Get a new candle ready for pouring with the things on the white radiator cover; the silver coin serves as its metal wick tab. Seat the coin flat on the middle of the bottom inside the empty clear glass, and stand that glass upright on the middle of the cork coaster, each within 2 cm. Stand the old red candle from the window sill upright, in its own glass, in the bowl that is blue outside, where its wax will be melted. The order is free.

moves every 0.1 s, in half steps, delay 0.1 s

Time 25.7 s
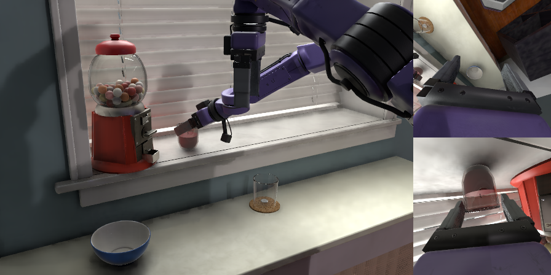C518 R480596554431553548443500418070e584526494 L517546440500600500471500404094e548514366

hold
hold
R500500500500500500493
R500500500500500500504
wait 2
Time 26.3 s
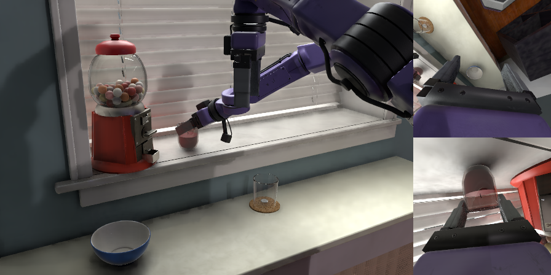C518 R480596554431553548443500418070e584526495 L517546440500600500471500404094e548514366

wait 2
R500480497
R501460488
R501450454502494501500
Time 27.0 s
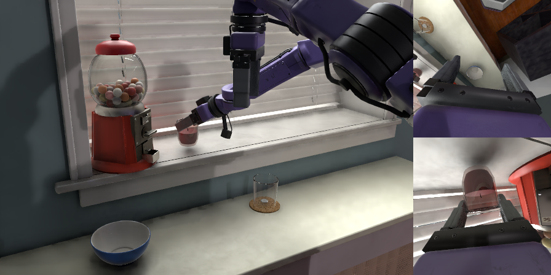C518 R480592552430553548443500418070e584522492 L517546440500600500471500404094e548514366

R503484367500482500500
R500496361500482500500e531474505
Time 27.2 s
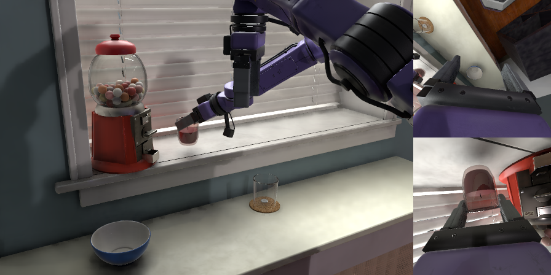C518 R481589542428553545447500415070e589518492 L517546440500600500471500404094e548514366

R497502358500482500500
R488510362500482500500
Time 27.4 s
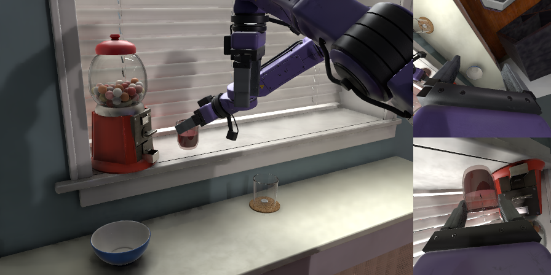C518 R481588530426553541451500413070e592515492 L517546440500600500471500404094e548514366

R476518363500480500500
R459528371500478500500
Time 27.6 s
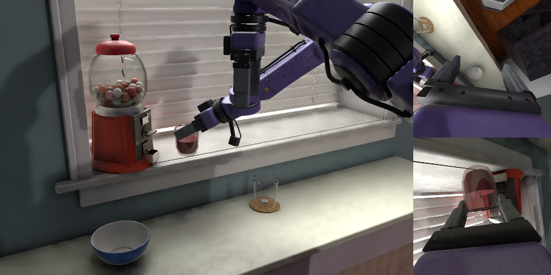C518 R481589518424553538456500410070e592514492 L517546440500600500471500404094e548514366

R444538378500478500500
R430550392500480500500
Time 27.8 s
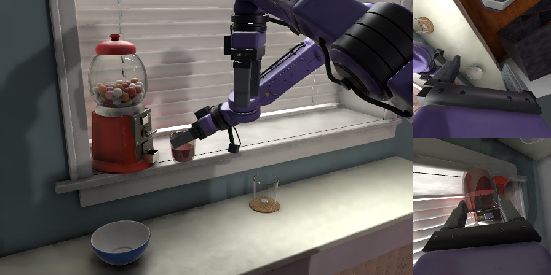C518 R477591506422553533462500408070e589514489 L518546440500600500471500404094e548514366

R420558405499480502500e429562472
R411562418499482502500e426576470
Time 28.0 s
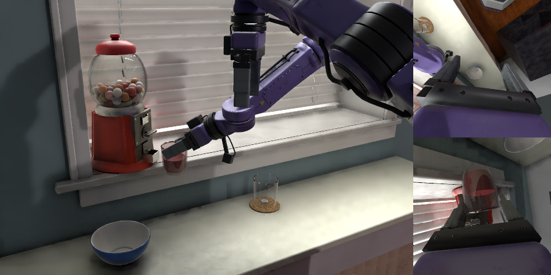C518 R472595496420553528467500405070e584517486 L517546440500600500471500404094e548514366

R405564426499482502500
R405566430500482500500
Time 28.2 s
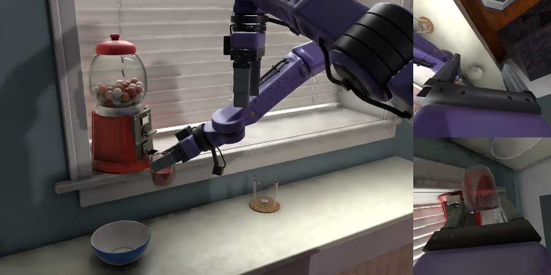C518 R464601489419553523473500404070e577523484 L517546440500600500471500404094e548514366

R408568430500482500500
R417568424500482500500
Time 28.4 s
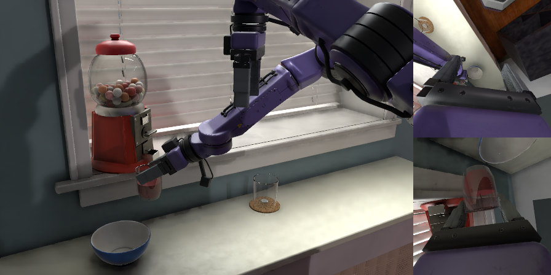C518 R455607483417553519478500402070e570531479 L517546440500600500471500404094e548514366

R431564422502484501500
R451552431502488501500
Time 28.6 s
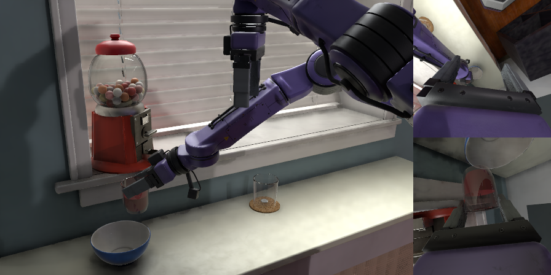C518 R447613476417554514483500401070e564539473 L517546440500600500471500404094e548514366

R469536446500492503500
R484518471499494502500
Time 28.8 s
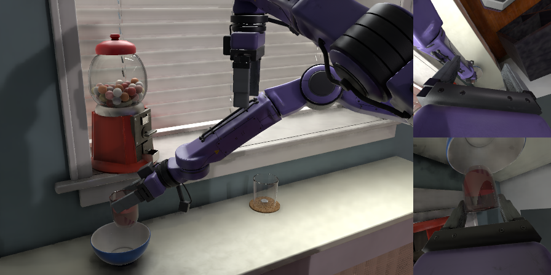C518 R442619469416554511488500401070e561546466 L517546440500600500471500404094e548514366

R494506488
R498498499
